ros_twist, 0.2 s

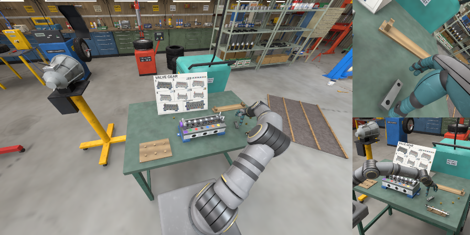R 477 -433 66, 0 1 -100, 93 -36 0, 77, tips 12 -6 105, 20 84 105, 5 84 105. Base. Camera 19 138 652, 70 -18 -70, -24 -97 0

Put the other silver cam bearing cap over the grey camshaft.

twist: {linear: {x: -0.001, y: 0.000, z: -0.111}, angular: {x: 0.00, y: 0.00, z: 0.00}}
gripper: {position: 0.077}
thumb: {thumb_x: 0.000, thumb_y: 0.000, thumb_z: 0.000}
index: {index_x: 0.000, index_y: 0.000, index_z: 0.000}
middle: {middle_x: 0.000, middle_y: 0.000, middle_z: 0.000}
cmd_vel: {linear: {x: 0.000, y: 0.000}, angular: {z: 0.00}}
